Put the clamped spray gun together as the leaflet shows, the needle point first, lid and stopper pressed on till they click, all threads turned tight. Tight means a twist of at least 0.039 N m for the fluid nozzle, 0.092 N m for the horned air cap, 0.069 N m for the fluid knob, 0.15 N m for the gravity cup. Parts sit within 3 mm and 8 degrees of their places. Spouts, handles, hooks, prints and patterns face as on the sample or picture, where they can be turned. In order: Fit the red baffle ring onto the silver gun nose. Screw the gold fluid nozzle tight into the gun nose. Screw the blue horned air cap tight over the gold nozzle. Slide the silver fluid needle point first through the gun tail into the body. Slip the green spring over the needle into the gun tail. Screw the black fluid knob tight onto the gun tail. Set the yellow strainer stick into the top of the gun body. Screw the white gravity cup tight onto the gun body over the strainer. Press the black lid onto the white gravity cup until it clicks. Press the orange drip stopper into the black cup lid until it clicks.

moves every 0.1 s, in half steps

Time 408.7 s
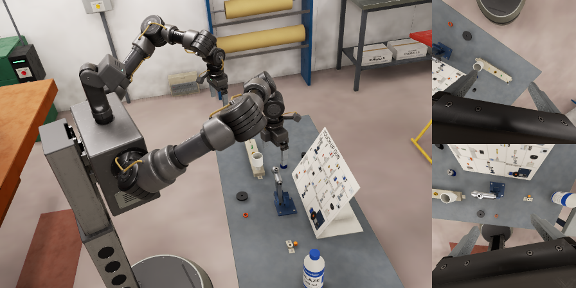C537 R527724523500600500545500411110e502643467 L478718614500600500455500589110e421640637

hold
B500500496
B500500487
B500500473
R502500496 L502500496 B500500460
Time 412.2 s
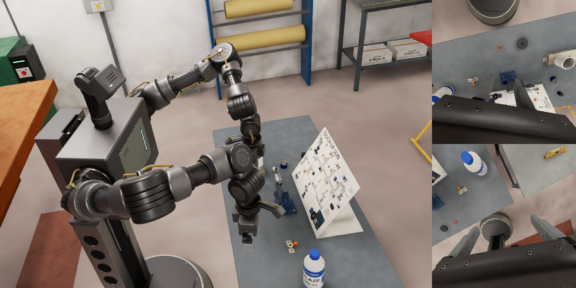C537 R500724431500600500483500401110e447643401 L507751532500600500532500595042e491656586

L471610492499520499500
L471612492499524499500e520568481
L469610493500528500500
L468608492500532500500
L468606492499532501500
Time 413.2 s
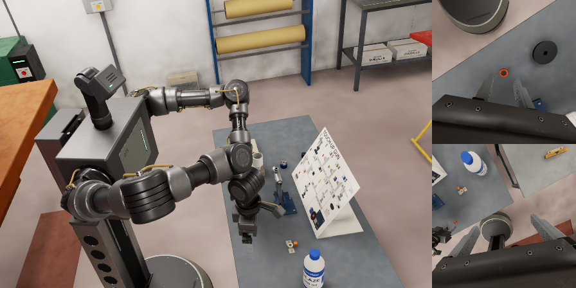C537 R500724431500600500483500401110e447643401 L494797529500600500560500580042e497691578

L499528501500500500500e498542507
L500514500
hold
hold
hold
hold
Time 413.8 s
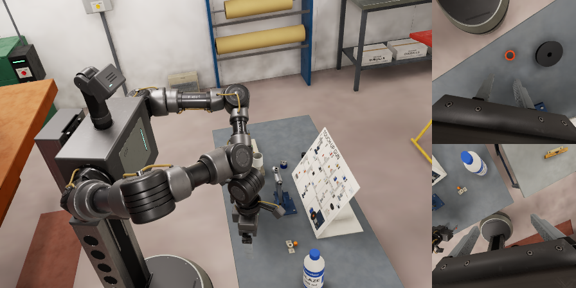C537 R500724431500600500483500401110e447643401 L494800529500600500560500580042e497696579

hold
hold
L490494510500502500500
L477488519500504500500
L464484529500508500500
L457484533500510500500
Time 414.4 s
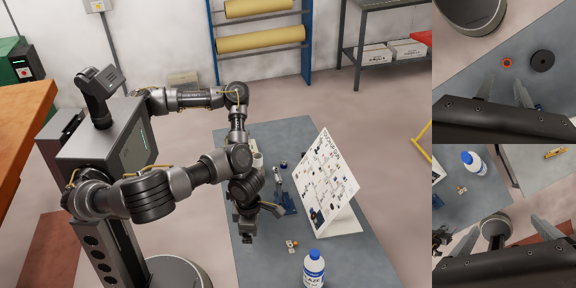C537 R500724431500600500483500401110e447643401 L489798533500600500563500578042e497695582

L462492530
L474504522500504500500
L486514511
L494518505
L499514501
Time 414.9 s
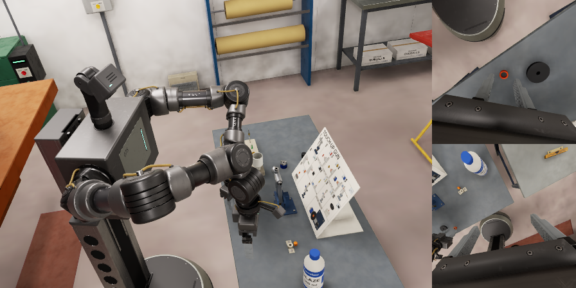C537 R500724431500600500483500401110e447643401 L485800537500600500565500576042e497696586

hold
hold
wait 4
L500502500
L499506499
L499514499
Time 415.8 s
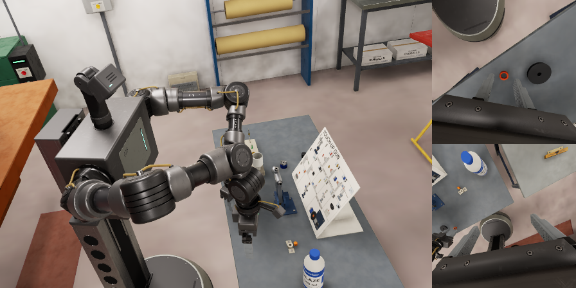C537 R500724431500600500483500401110e447643401 L485801536500600500565500576042e497697586

L500522500
L500528500e500514497
L500526500
L500518500
L500510500
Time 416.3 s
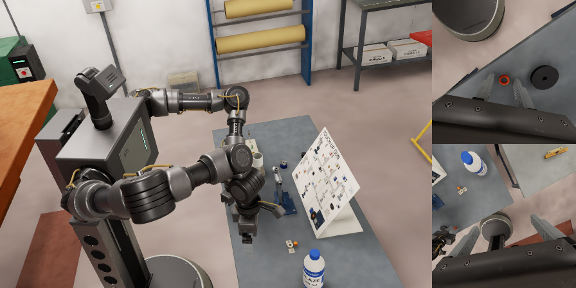C537 R500724431500600500483500401110e447643401 L485807536500600500565500576042e496701585

hold
L500502500
hold
L500500500500500500475
hold
hold
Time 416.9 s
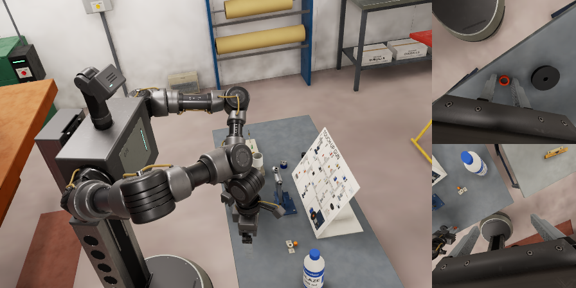C537 R500724431500600500483500401110e447643401 L485807536500600500565500576025e496702584

L499500501
hold
hold
L500498500
L500494500
L500486500
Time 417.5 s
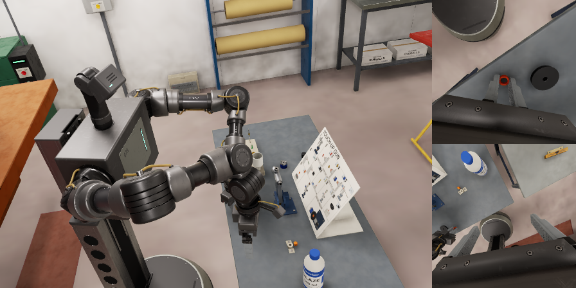C537 R500724431500600500483500401110e447643401 L485806536500600500565500576021e496701585

L500478500
L500476500
L500482500
L500490500
hold
